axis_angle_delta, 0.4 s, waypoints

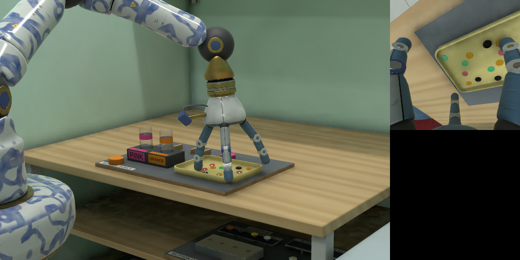R 544 -106 39, 3 -12 -99, 74 67 -6, 142, tips 0 -82 147, 71 41 146, -72 41 147. Base. Camera -382 -1025 406, 65 72 -22, 74 -67 -3

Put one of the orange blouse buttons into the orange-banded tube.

position: 1.4 -1.8 0.0; rotation: -0.96 -0.18 0.22 0.2; thumb: 0.0 0.1 0.0; index: 0.0 0.0 0.1; middle: 0.0 0.0 0.0
